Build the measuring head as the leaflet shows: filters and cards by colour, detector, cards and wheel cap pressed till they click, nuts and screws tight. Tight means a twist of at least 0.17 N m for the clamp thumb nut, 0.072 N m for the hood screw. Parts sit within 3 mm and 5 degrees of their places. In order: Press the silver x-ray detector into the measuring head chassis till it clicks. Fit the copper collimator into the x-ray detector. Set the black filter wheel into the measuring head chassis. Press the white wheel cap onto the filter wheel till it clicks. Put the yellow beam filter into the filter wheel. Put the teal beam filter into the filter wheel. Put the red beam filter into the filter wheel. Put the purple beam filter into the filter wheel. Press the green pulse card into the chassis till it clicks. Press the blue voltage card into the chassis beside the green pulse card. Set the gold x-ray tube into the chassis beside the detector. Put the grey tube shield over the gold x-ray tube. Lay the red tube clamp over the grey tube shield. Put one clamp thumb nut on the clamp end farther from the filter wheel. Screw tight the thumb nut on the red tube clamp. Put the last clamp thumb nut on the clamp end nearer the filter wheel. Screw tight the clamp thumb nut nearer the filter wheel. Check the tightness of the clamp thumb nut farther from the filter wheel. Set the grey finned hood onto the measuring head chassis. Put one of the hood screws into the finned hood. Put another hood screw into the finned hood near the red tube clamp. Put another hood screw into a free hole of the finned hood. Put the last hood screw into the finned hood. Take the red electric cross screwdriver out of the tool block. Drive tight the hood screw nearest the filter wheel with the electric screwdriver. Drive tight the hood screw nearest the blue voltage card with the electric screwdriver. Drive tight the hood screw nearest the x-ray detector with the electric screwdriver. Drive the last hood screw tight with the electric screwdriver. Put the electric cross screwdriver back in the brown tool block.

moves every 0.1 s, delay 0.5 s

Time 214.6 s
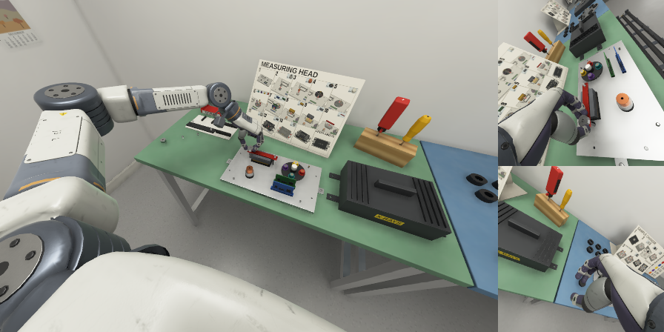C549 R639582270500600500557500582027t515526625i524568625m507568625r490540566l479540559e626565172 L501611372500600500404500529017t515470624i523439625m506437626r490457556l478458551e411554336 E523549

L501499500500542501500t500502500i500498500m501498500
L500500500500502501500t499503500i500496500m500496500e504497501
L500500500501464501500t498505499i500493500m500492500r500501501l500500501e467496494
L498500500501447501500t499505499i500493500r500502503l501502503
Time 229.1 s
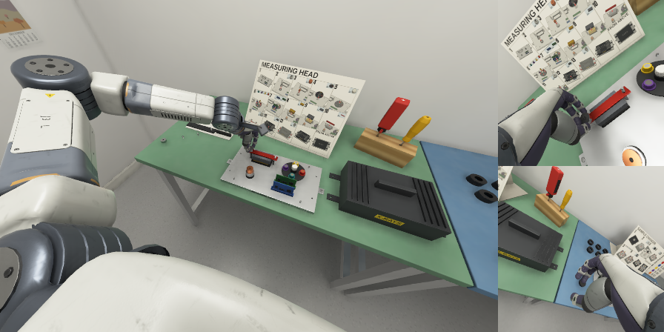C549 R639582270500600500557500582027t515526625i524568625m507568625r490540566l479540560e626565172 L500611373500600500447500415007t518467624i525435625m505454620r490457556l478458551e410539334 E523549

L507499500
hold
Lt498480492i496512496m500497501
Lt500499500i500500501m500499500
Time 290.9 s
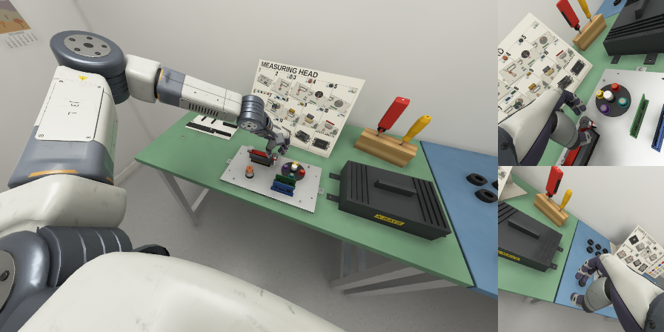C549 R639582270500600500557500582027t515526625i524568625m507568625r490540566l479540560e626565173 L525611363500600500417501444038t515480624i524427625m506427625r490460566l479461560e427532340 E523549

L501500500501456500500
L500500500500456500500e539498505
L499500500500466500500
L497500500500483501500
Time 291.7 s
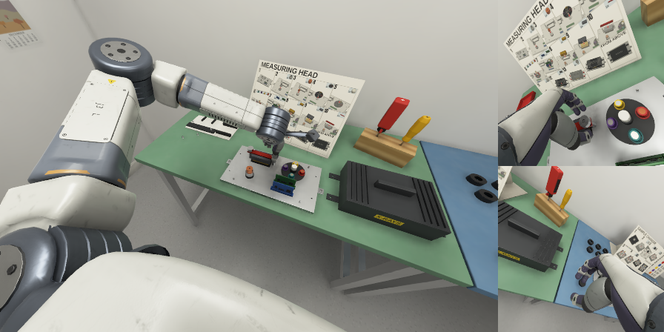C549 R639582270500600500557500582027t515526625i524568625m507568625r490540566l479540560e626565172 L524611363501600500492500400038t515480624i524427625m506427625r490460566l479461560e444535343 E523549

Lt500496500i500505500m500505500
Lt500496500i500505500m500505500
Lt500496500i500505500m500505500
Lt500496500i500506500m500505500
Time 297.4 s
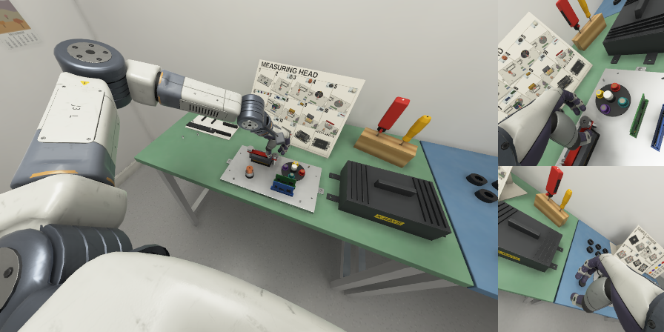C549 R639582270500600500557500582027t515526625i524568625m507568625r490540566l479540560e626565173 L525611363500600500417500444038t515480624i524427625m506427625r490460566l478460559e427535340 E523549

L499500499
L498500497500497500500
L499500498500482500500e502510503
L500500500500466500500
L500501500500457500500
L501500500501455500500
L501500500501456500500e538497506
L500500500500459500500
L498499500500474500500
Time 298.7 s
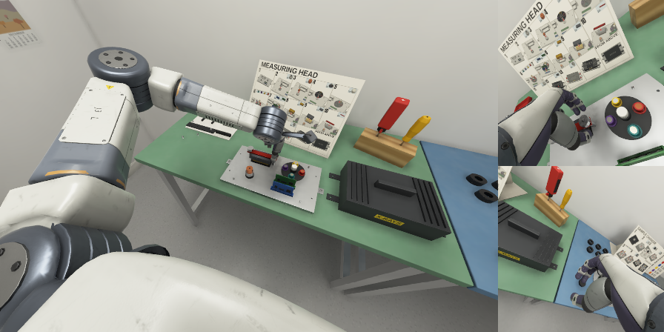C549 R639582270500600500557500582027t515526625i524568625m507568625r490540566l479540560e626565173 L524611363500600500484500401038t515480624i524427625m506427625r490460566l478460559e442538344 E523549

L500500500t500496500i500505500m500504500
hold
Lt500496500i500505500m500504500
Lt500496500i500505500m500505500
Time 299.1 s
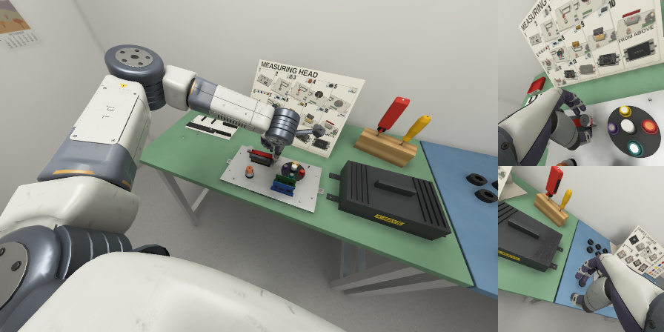C549 R639582270500600500557500582027t515526625i524568625m507568625r490540566l479540560e626565172 L524611363500600500501500400038t515480624i524427625m506427625r490460566l478460559e444538344 E523549

Li500505500
Lt500496500i500506500m500505500
Lt500496500i500506500m500505500
Lt500496500i500501500m500505500
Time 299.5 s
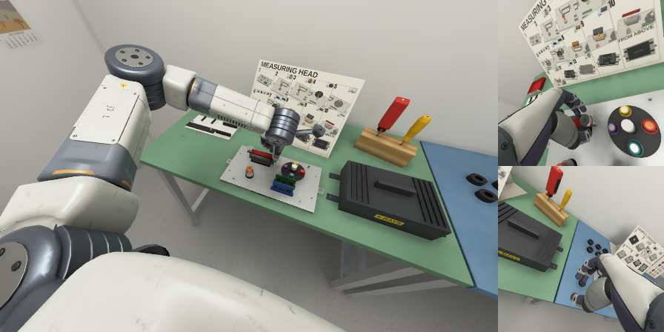C549 R639582270500600500557500582027t515526625i524568625m507568625r490540566l479540560e626565172 L523611363500600500500500400030t515476624i524431625m506431625r490460566l478460559e444538344 E523549

Lt500501500m500505500
Lm500505500
Lt500496499i499505499m500501499
Lt501489498i499508498m500503498r500499498l501500499
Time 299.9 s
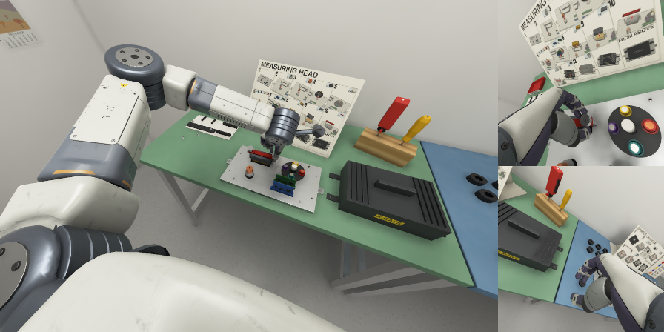C549 R639582270500600500557500582027t515526625i524568625m507568625r490540566l479540560e626565172 L523611363500600500500500400021t515473624i524436626m506436625r490460566l478460559e444538344 E523549

Lm500503498r500500497l501499497
Lt501489497i499507498m500504498
L500500500500506500500t501489497i498508498m500505498r500500497l501500498
L500500500500517500500t502488497r500500497l500500498
L500500501500525500500r500500497l500500498e477498497
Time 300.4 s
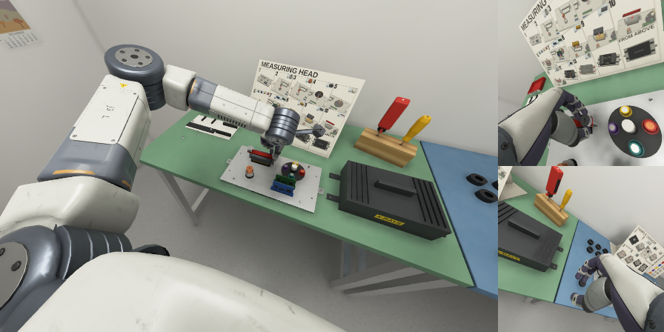C549 R639582270500600500557500582027t515526625i524568625m507568625r490540566l479540560e626565172 L523611363500600500500500400017t515471624i524438626m506440625r490459565l479460558e444538344 E523549

L501500501500528500500t501488497i499509497r500500497l500500498
L501500500500523500500i499510497r500500497l500499498
Lt498486496l500499498
L501500500500503499500t497485495i499511496r499499498l500499498
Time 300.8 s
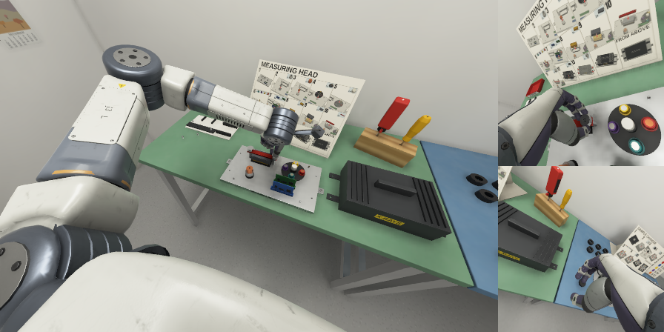C549 R639582270500600500557500582027t515526625i524568625m507568625r490540566l479540560e626565172 L523611363500600500489500401016t515470624i524437626m506441625r490460562l479460556e441538344 E523549

Lt497484495i499512496l500499498
Lr500499499
L501500500500504500500t498474490i497516494m500507497r500498499
L502500500500511500500t500463483i496522491m499512494
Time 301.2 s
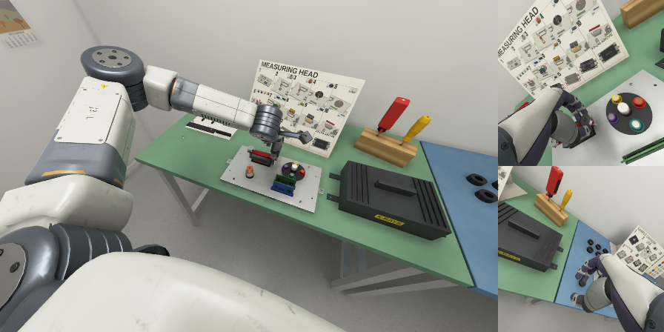C549 R639582270500600500557500582027t515526625i524568625m507568625r490540566l479540560e626565172 L523611363499600500460500408015t518470624i524437626m506443624r491460558l479459552e434538343 E523549

L502500500500517500500t500463482
L503500500500519500500t500462481i497524490m500513493e489497497
L503500500500519500500t499462481m500512494
L504499500500519500500
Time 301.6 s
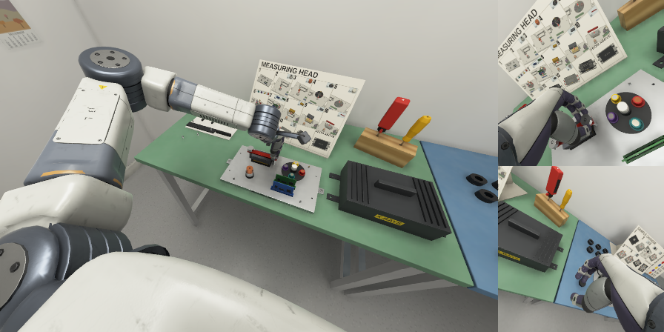C549 R639582270500600500557500582027t515526625i524568625m507568625r490540566l479540560e626565172 L523611363500600500458500409014t518470624i524437626m506443624r490459557l478458551e433538342 E523549

L505499500499520500500t495463481i489519492
L505500500499520499500
L505500501500515499500t499464482i489517493m502513492
hold
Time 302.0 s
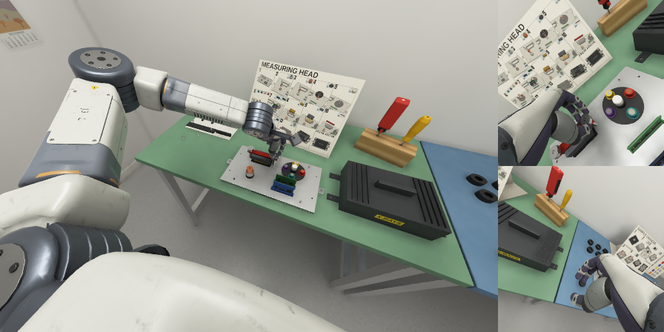C549 R639582270500600500557500582027t515526625i524568625m507568625r490540566l479540560e626565173 L524611364499600501436500423010t521468624i532441625m506445623r490458556l478458551e429538341 E523549

Li491523491m501512493
L507499497499501499500
Lt492464482m499509494
L505499499
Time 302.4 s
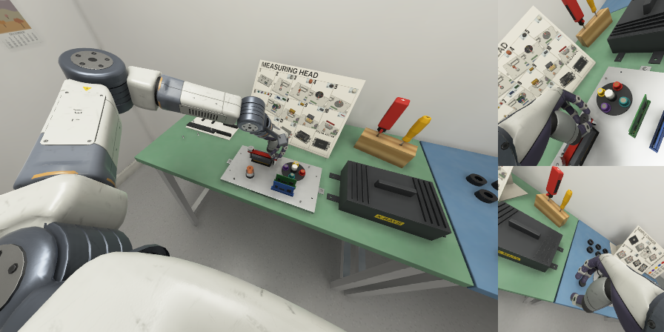C549 R639581270500600500557500582027t515526625i524568625m507568625r490540566l479540560e627565173 L524611363499600501418500442009t524466623i529437626m504446623r490458556l478458551e426539341 E523549

Lt496481493i499512496m501504497
Lt501500500i500501500m500501500
Lt500502500i500498500m499498500
Lt500503500i499496500m499495501
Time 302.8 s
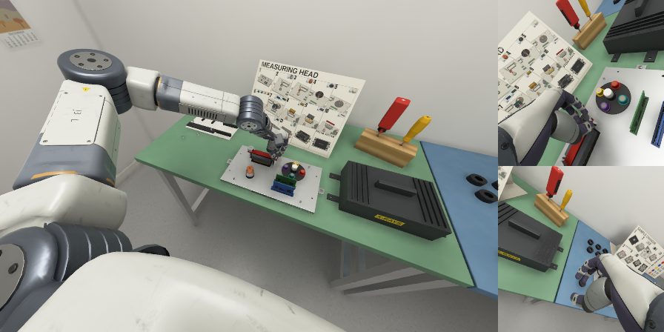C549 R639582270500600500557500582027t515526625i524568625m507568625r490540566l479540560e626565173 L524611364500600501417500444009t525467623i524437626m504448622r490458556l478458551e425539341 E523549

Lt497508499i499490499m499485501r500501502l500501501
Lt492511500i500490499m501479502r500501504l501503503
Lt491509500i500494499m502482501l500501504
Lt493503501m503492501r500501506l500501503
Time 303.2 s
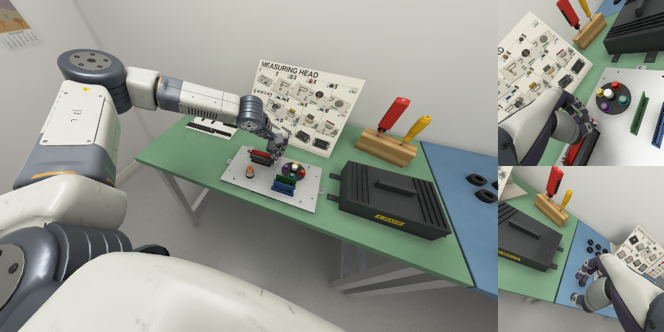C549 R639582270500600500557500582027t515526625i524568625m507568625r490540566l479540560e626565172 L524611364500600500417500444013t526471624i524437626m503449622r490458556l478458551e425539340 E523549

Lt497499501m502499501l500499504
Lr500501505l501501504
Lm501501500r500500502
Lt499499500r500500502l500501502
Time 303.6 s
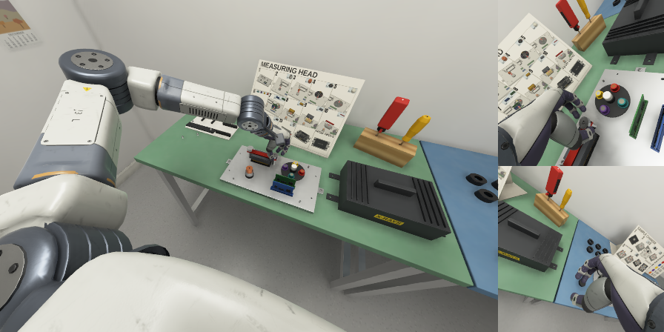C549 R639582270500600500557500582027t515526625i524568625m507568625r490540566l479540560e626565173 L525611363500600500417500444040t518481624i524426625m504426624r490459560l478460554e425539341 E523549

hold
Ll500500501
hold
hold
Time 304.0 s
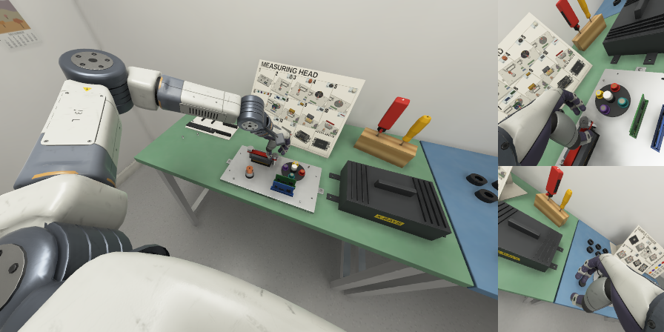C549 R639582270500600500557500582027t515526625i524568625m507568625r490540566l479540560e626565173 L525611363500600500417500444038t516480625i524427625m506427625r490460566l479461559e425539341 E523549

L499500499
L498500498500497500500
L498500499500482500500e502507502
L499500500500466500500
L501500499500458500500
L502499500500456500500
L501500500500455500500
L501500500500459500500e540497505
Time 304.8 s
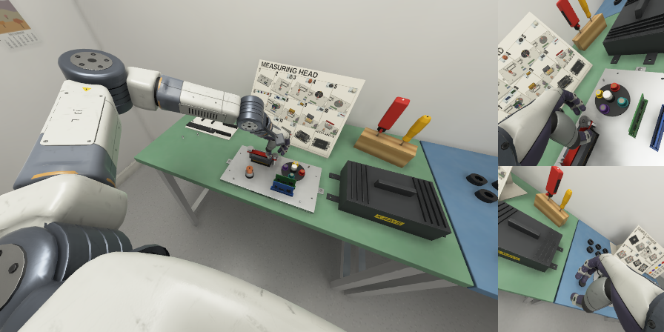C549 R639582270500600500557500582027t515526625i524568625m507568625r490540566l479540560e626565172 L524611363500600500420500440038t515480625i524426625m506427625r490460566l479461560e425540341 E523549

L499500499500474501500
L497500500
L497500500
L498500500500500500500
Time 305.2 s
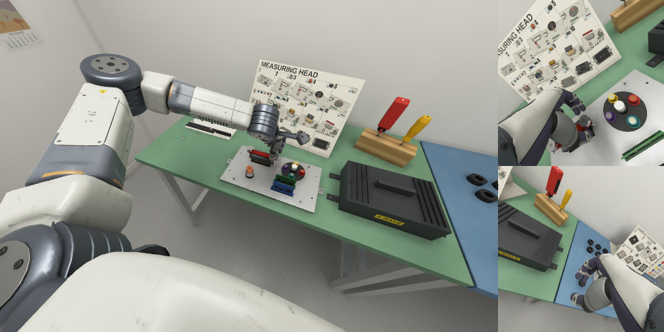C549 R639582270500600500557500582027t515526625i524568625m507568625r490540566l479540560e626565173 L524611363500600500469500405038t515480625i524426625m506427625r490460566l479461560e437542344 E523549

hold
hold
Lt500494499i500504500m500504500
hold
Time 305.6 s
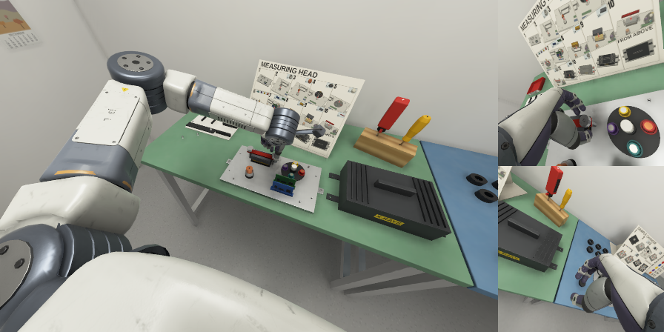C549 R639582270500600500557500582027t515526625i524568625m507568625r490540566l479540560e626565173 L523611363500600500500500400038t515480625i524426625m506427625r490460566l479461560e443541345 E523549

Lt500495500i500504500m500504500
Lt500497500i500504500m500504500
Lt500497500i500504500m500504500
Lt500497500i500504500m500504500
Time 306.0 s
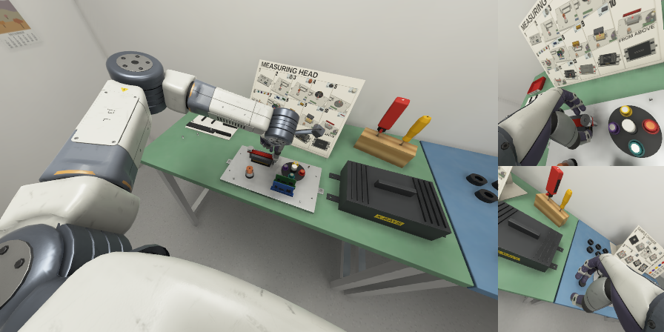C549 R639582270500600500557500582027t515526625i524568625m507568625r490540566l479540560e626565172 L523611363500600500500500400036t515478624i524427625m506428625r490460566l479461560e443541345 E523549

Lt500497500i500504500m500504500
Lt500501500i500504500m500504500
Li500504500m500504500
Li500499500m500504500
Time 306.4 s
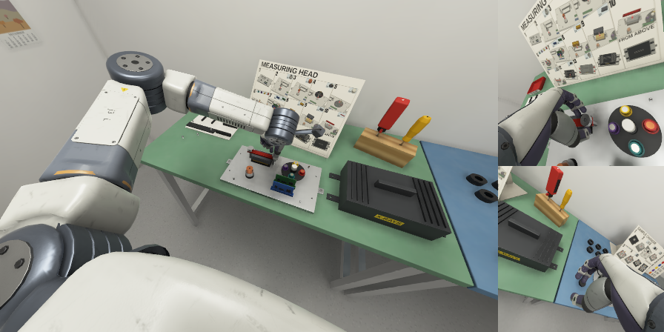C549 R639582270500600500557500582027t515526625i524568625m507568625r490540566l479540560e626565172 L523611363500600500500500400025t515473624i524432625m506433625r490460566l479461560e443541344 E523549

Lm500504500
Lm500502500
Lt500495499i500504499m500501499r500500499
Lt501492498i499506499m500503498r500500497l501500497
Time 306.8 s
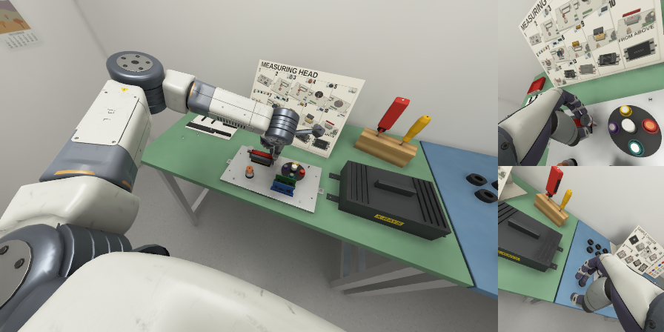C549 R639582270500600500557500582027t515526625i524568625m507568625r490540566l479540560e626565172 L523611363500600500500500400020t515473624i524436626m506439625r490460566l479461560e443541344 E523549

L500500500500501500500
L500500500500508500500t501492499i499505499r500500497
L500500500500515500500t501491498i499506498m500504498r500500497l500500498
L500500500500518500500t501490497r500500497l500500498
L501500501500518500500i499507498r500500497l501499498
L501500501500519500500t500491498r500500497l501499498
